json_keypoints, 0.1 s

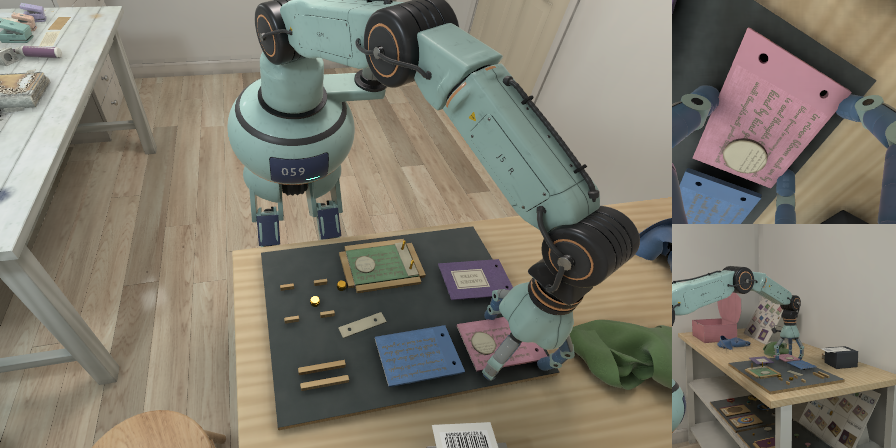R 611 257 30, -1 -1 -100, 100 0 -1, 96, tips 0 -63 147, 45 28 147, -44 28 147. Base. Camera 848 -93 615, -68 16 -72, 19 98 4
{"arm": {"points": [611.5, 257.5, 149.7, 552.3, 257.1, 30.2, 668.8, 256.7, 29.3], "thumb": [0.0, -63.4, 146.7], "index": [44.5, 28.5, 146.9], "middle": [-44.5, 28.0, 146.9]}, "base": [0.0, 0.0, 0.000]}

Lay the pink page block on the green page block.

{"arm": {"points": [611.5, 257.5, 151.7, 559.9, 257.0, 32.1, 661.4, 256.7, 31.4], "thumb": [0.0, -54.3, 147.0], "index": [39.7, 20.7, 145.9], "middle": [-41.2, 23.0, 146.4]}, "base": [0.1, 0.1, 0.000]}
